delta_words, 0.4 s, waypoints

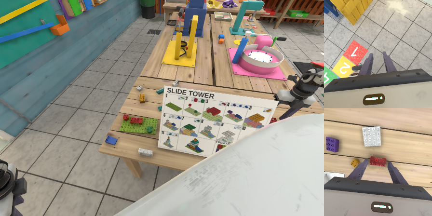R 597 570 413, -1 100 0, 97 1 -23, 77. L -457 523 18, -34 92 -20, -52 0 86, 37. Base. Head -29 50. Camera 612, 0 77 64, 100 0 0

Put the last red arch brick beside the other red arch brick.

R down 22 ccw 1 open 1 L right 1 up 1 tipaway 0 B500500500
